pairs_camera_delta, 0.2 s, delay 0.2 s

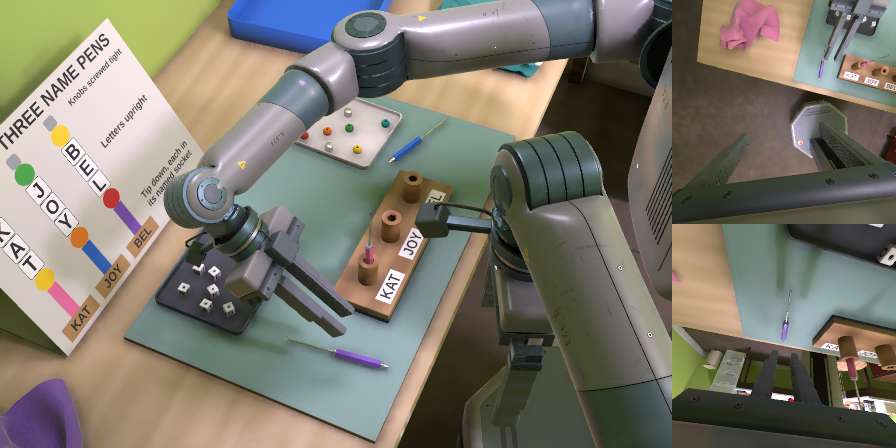R 4 129 1195, 68 62 39, 32 -73 60, 23. L 166 132 887, 0 64 77, 3 -77 64, 128. Base. Camera 1098, 0 -64 -77

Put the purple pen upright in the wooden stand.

R: position x=+0 y=+27 z=+26 rotation rx=+0.3 ry=-0.9 rz=-0.1 | L: position x=+0 y=+0 z=+0 | base forward=+0 left=+0 turn_left=+0.0
